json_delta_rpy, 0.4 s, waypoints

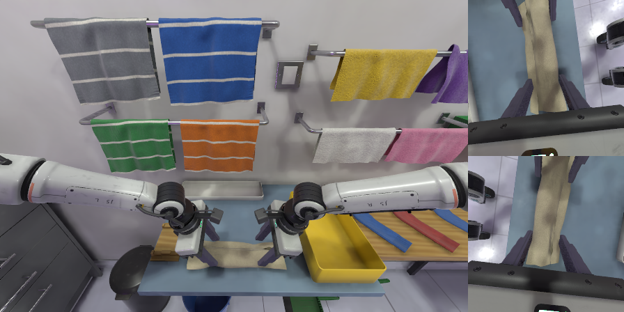R 459 -83 57, 15 29 -95, 99 0 15, 60. L 459 61 57, 14 -29 -95, -99 1 -15, 60. Base. Head 0 32. Camera 160 0 575, 85 0 -53, 0 -100 0

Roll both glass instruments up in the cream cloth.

{"right": {"position": {"x": 4.5, "y": -27.4, "z": 16.8}, "rotation": {"roll": -5.0, "pitch": 8.5, "yaw": -0.9}}, "left": {"position": {"x": 5.2, "y": 24.3, "z": 16.8}, "rotation": {"roll": 5.1, "pitch": 8.1, "yaw": 0.8}}}
